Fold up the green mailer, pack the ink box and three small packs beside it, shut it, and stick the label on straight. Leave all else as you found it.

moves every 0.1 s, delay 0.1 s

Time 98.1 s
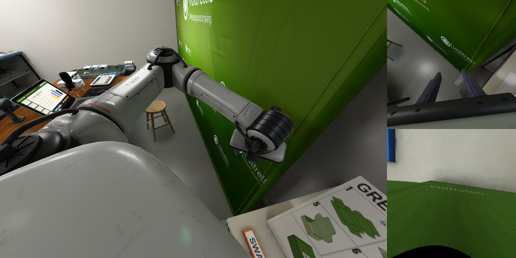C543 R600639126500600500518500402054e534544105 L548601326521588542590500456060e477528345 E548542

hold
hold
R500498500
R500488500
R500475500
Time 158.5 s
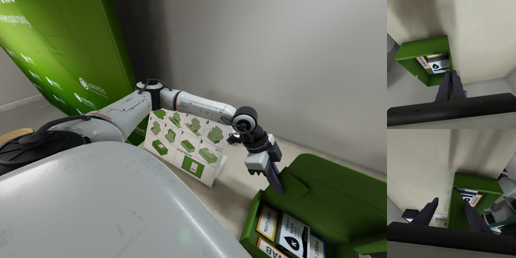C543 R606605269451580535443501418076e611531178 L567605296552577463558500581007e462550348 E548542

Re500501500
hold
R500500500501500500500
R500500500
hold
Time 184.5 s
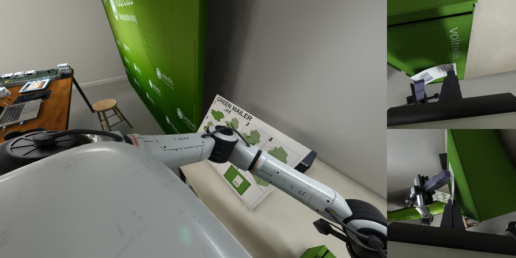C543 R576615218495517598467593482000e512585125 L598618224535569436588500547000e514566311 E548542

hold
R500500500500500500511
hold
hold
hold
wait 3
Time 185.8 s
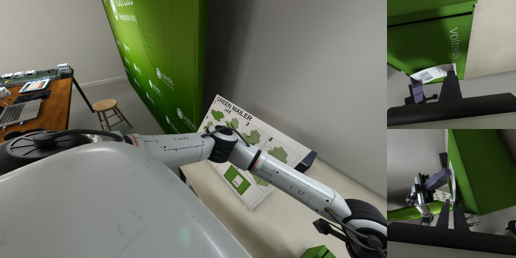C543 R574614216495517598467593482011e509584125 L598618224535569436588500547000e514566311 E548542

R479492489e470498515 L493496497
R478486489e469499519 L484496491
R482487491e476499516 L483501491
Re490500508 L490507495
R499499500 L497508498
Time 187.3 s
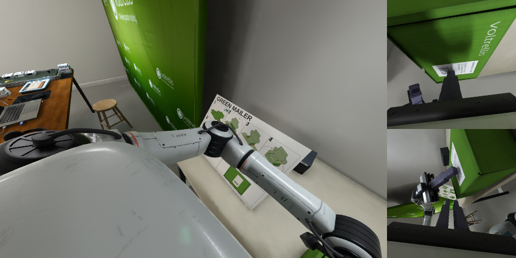C543 R563609210495517598467593482011e494581132 L586618217535569436588500547000e511566315 E548542

L498498500
L493496497
L484496491
L483502491
L490507495
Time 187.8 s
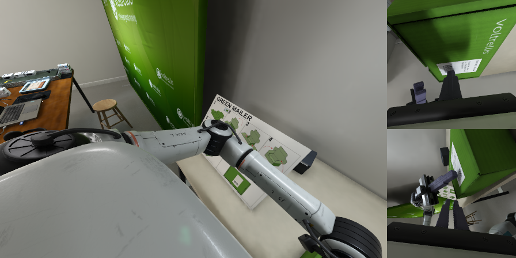C543 R563609210495517598467593482011e494581132 L581617215534569437588500547000e511566316 E548542

L497508498
hold
L499502501
L499496502
L500494501
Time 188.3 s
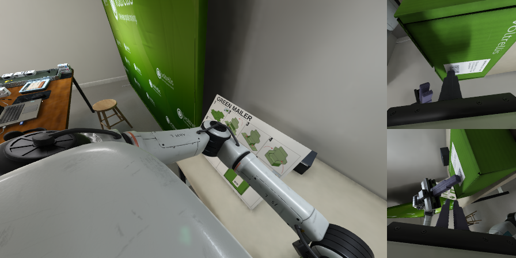C543 R563609210495517598467593482011e494581132 L580618214534569436588500547000e510566316 E548542

hold
L500498499
hold
hold
hold
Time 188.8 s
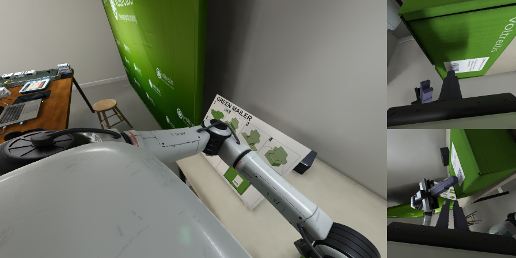C543 R563609210495517598467593482011e494581132 L579616214534569437588500547000e511565316 E548542

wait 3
R504482494500500500540e498506507 L494482506500500500540
R508465486500500500540e499514514 L487465512500500500540
R508459484500500500540e503516513 L484458514500500500540e493474520
R508459484501500500540e509514507 L484459512500500500540
R509459483501499500532e514509498 L485458512500500500533
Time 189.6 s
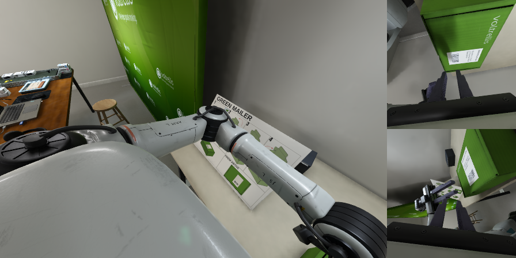C543 R566595205495517598467593482038e494585136 L574602219535569437588499548038e509558322 E548542

R508462484e515501490 L485462512
R505476491 L491477507
L497493502
L500499500
hold
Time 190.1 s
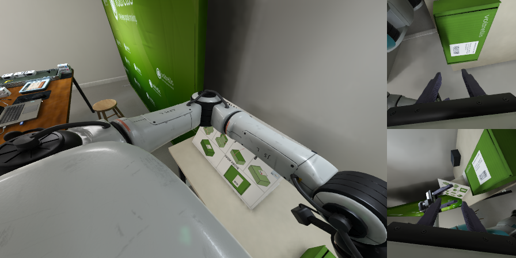C543 R569582199494517598467593482060e499587134 L569589223535569437588500548060e505550328 E548542

hold
hold
hold
hold
hold
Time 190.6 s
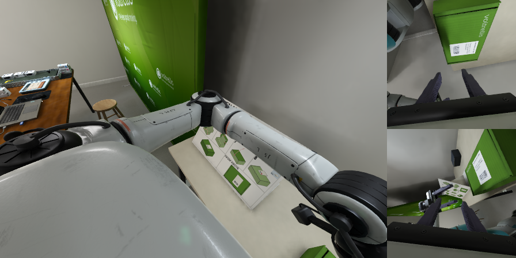C543 R569582199494517598467593482060e499587134 L569589223535569437588500548060e505550328 E548542

hold
hold
hold
hold
hold
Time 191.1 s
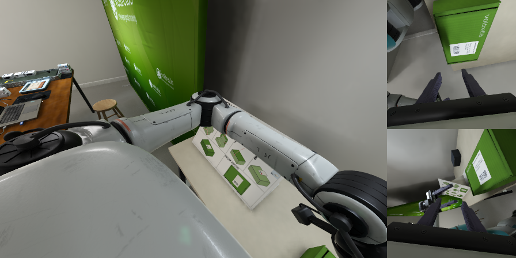C543 R569582199494517598467593482060e499587134 L569589223535569437588500548060e505550328 E548542

done
